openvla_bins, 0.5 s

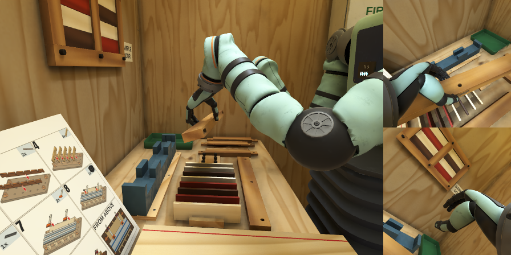R 49 -137 843, -66 68 31, -71 -70 4, 36, tips 13 15 104, 18 63 105, 3 64 105. L 42 -21 672, 38 70 60, 92 -30 -24, 39, tips 11 -14 104, 17 -65 105, 3 -66 105. Base. Camera 353, -1 -97 -24

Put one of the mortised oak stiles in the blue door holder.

137 145 101 92 67 136 114 128 128 128 128 128 128 128 128 128 128 128 128 128 128 128 76 130 128 128 128 128 128 128 128 128 128 128 128
